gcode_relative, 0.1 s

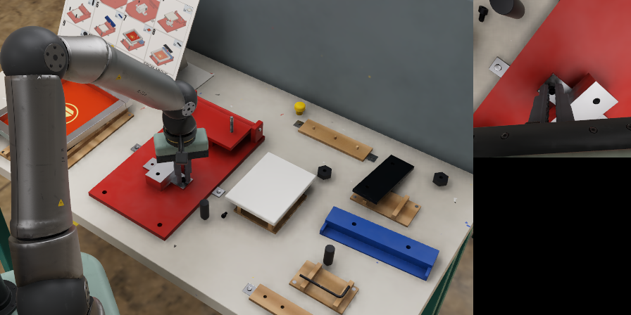R 367 321 35, -1 0 -100, -98 21 1, 8. Base. Camera 77 -659 1121, 28 65 -71, 92 -39 0

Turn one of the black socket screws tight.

G91 G1 X-0.5 Y0.6 Z-0.1 A-0.3 B0.4 C-6.5 S18.0
